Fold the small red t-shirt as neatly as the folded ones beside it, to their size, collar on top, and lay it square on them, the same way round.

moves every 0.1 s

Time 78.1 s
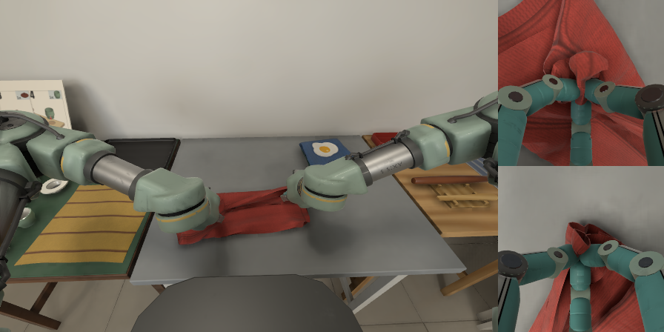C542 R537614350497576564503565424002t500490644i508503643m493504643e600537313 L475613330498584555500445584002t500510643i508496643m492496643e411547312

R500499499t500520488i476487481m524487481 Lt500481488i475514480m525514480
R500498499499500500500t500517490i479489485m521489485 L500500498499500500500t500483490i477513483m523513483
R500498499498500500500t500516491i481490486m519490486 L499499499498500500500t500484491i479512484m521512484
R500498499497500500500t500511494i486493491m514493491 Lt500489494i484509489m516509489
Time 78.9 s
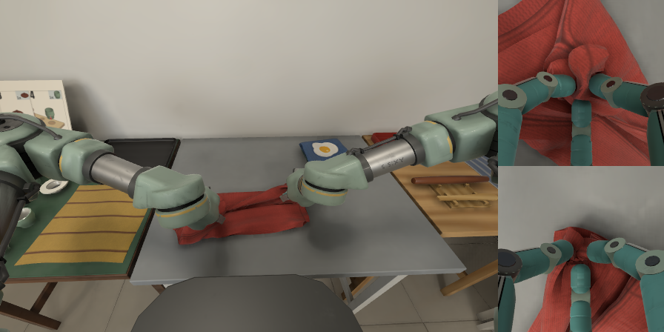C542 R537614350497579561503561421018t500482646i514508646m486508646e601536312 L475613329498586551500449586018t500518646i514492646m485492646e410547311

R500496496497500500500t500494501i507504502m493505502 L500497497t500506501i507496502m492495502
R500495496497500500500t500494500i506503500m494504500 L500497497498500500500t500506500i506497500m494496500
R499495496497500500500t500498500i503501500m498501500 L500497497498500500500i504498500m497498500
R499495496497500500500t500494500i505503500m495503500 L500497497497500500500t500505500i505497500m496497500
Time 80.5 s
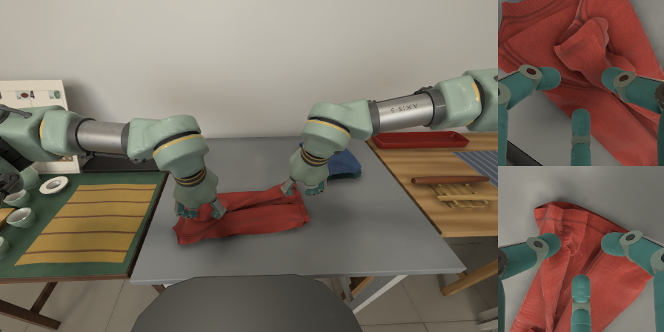C542 R537603343499596528504528404041t500472647i525514647m475514647e602525308 L476603325500598521499479598041t500528647i524486647m475486647e406542309

hold
hold
R500499499
L500499500500501500500t500501500i501499500m499500500
L499499505497506500500
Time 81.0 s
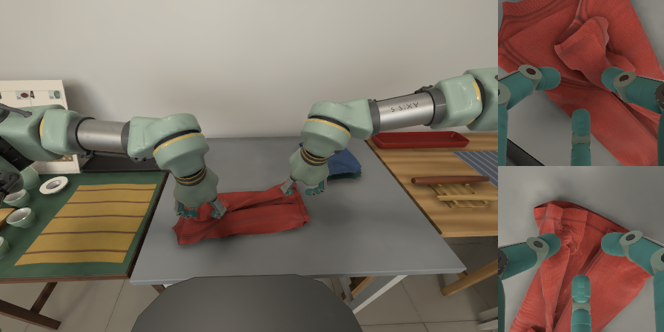C542 R537602343499596528504528404041t500472647i525514647m475514647e602525308 L476602325500598521500479598041t500529647i525485647m475486647e406542309

L499499512495511500500t500502500i502499500m499499500
L499500517492516500500
L499500519492518499500t500502500m499499500
L499500518491519499500t500501500
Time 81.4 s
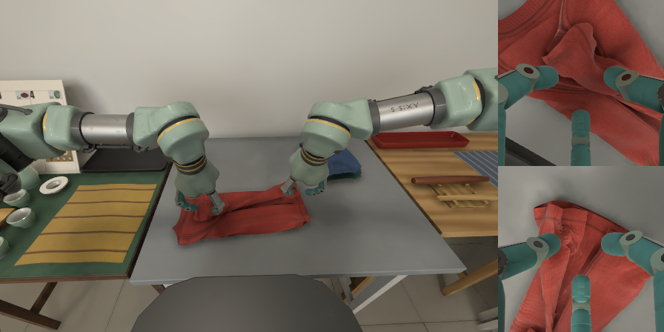C542 R537602343499596528504528404041t500472647i525514647m475514647e602525308 L476603330502599513515487598045t500531647i526485647m474485647e405542309

L500500517491519499500t500501500i501499500m498499500
L500500516491519499500t500501500
L500500516491519499500t500502500i502499500
L500500515491519499500
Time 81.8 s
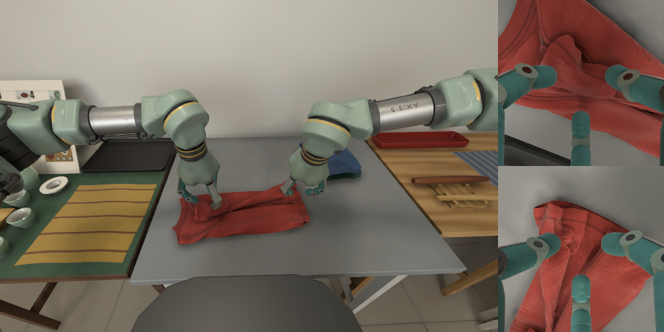C542 R537602343499596528504528404041t500472647i525514647m475514647e602525308 L475603335505600502535496594048t500532647i528484647m472484647e406542309

L500500514491519500500i502499500m499499500
L500501513491519500500t500501500
L500501512492519500500t500501500i502499500m498499500
L500502510492519499500t500501500
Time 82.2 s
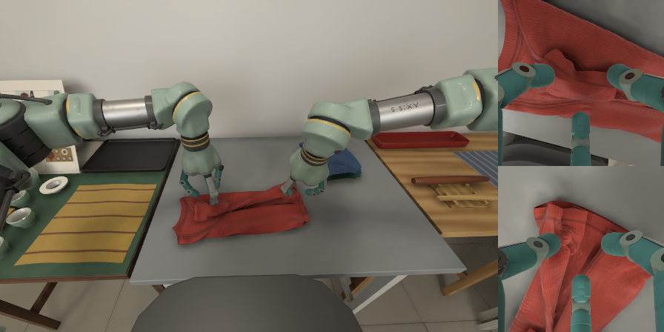C542 R537602343499596528504528404041t500472647i525514647m475514647e602525308 L475604339505600492553505585051t500534647i529483647m471483647e410541311

L500502509492519499500t500502500
L500502507491519499500
L500502506491519499500i501500500m499499500
L500503505491518499500
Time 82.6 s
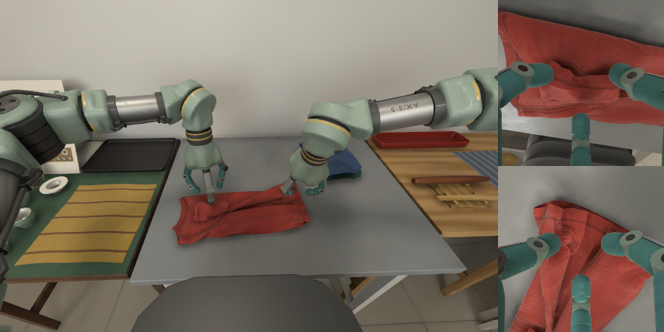C542 R537602343499596528504528404041t500472647i525514647m475514647e602525308 L475605341503598481569512572054t500535647i530482647m470482647e414541313

L500504504492517499500
L500507503494514499500
L500510502495511499500
L499514501496509498500
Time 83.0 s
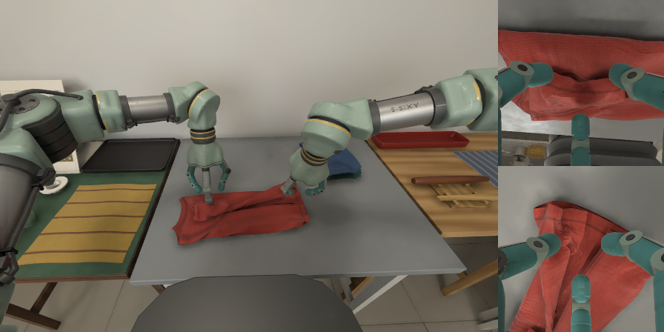C542 R537602343499596528504528404041t500472647i525514647m475514647e602525308 L475607342501597474579515560054t500535647i531482647m469482647e419541314

L499516501496508498500
L499516500497507497500
L500514500497507498500
L500510497
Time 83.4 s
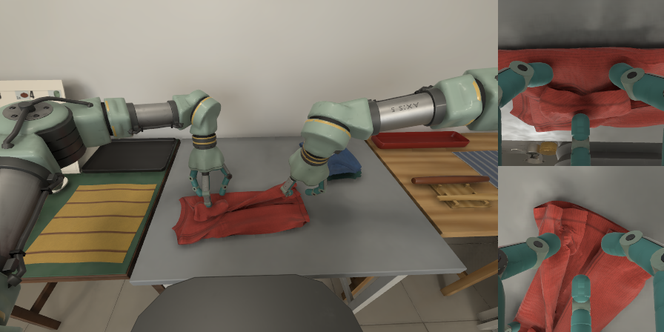C542 R537602343499596528504528404041t500472647i525514647m475514647e602525308 L475612342501595470584515553054t500535647i531482647m469482647e420544315

L500507494
L500504490
L500502488
L500501486
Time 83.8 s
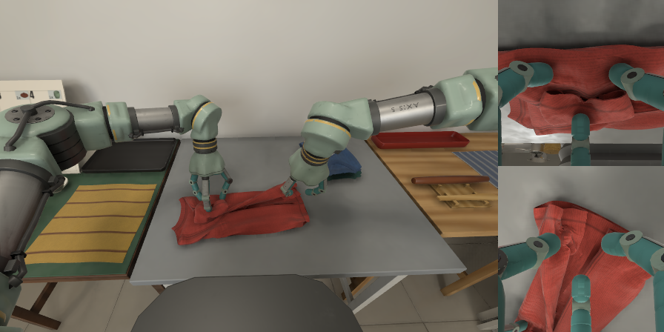C542 R537602343499596528504528404041t500472647i525514647m475514647e602525308 L475614340501595470584516551054t500535647i531483647m469482647e420545315

L500500486
L500499486
L500499486
L500499486
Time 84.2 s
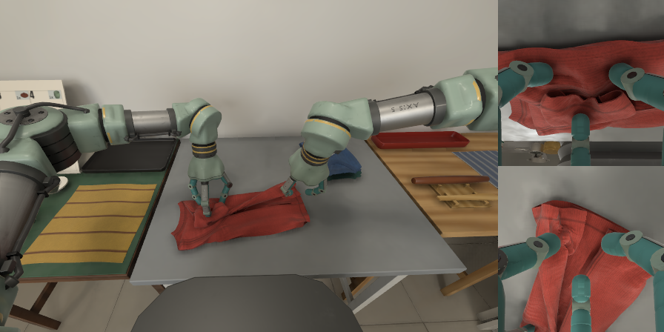C542 R537602343499596528504528404041t500472647i525514647m475514647e602525308 L476614336501595470584516551054t500535647i531483647m469482647e418546315

L500499486
L501499486
L501498485
L501498485
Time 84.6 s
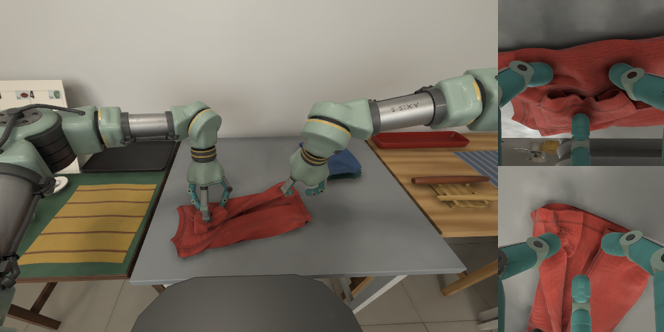C542 R537602343499596528504528404041t500472647i525514647m475514647e602525308 L476614332501595470584516551054t500535647i531483647m469482647e416546314

L500498485
L500499484
L500499484
L501499484
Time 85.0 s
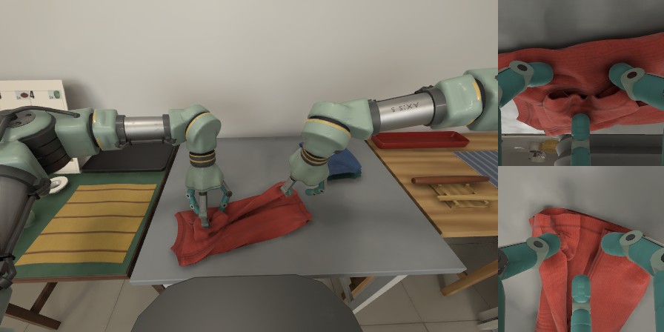C542 R537602343499596528504528404041t500472647i525514647m475514647e602525308 L476614327501595470584516551054t500535647i531483647m469482647e414546313

L501499484
L501499484
L501499483
L501499483
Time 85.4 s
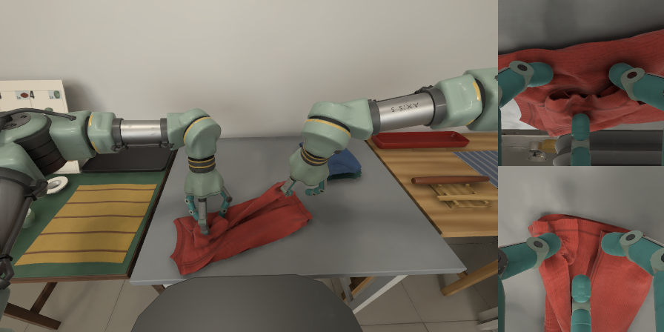C542 R537602343499596528504528404041t500472647i525514647m475514647e602525308 L476614323501595470584516551054t500535647i531483647m469482647e412547313

L501498483
L501498482
L501498483
L500499487
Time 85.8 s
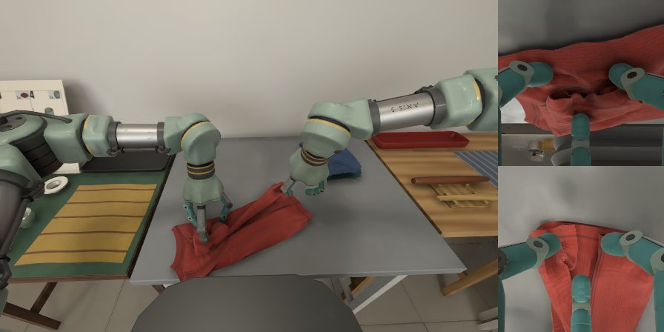C542 R537602343499596528504528404041t500472647i525514647m475514647e602525308 L477614318501595470584516551054t500535647i531483647m469482647e411548312

L500499492
hold
hold
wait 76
R491499494498495504500t500499500i501501500m499501500
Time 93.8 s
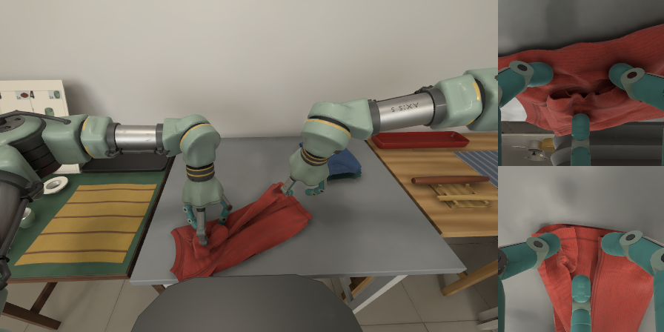C542 R537602343499596528504528404041t500472647i525514647m475514647e602525308 L477614317501595470584516551054t500535647i531483647m469482647e411548312

R482499489497489507500t500497500i502501500m498501500
R474499486496484510500
R472500485495482511500t500497500i503501500m497501500
R473500486495482512500m498501500
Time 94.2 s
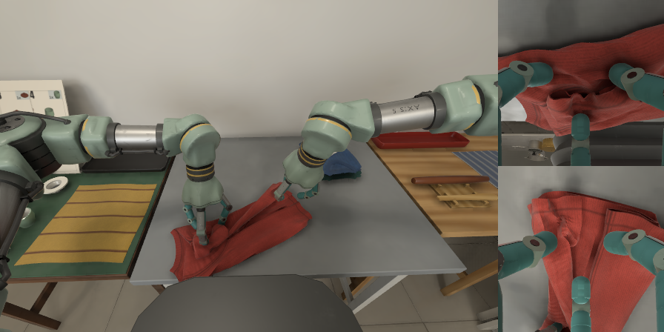C542 R529603339485596522516525404047t500468647i527515647m473516647e603527308 L477614317501595470584516551054t500535647i531483647m469482647e411548312

R475501486495482513500t500498500i503502500m498501500 L500500499
R477502488495482513500
R480502489495482513500t500498500m498501500
R483503491495481512500
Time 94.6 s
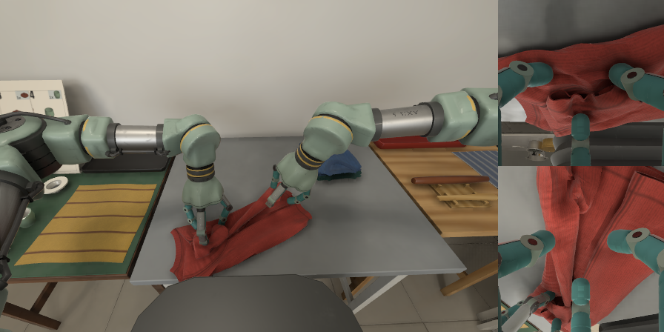C542 R522604335469594513531522408051t500466647i529517647m471517647e606533309 L477614317501595470584516551054t500535647i531483647m469482647e411548312

R487503493495481512500t500498500i502501500m498501500
R491504495495482512500m498501500
R494504497495484511500 Lt500501500
R497505498497489508500
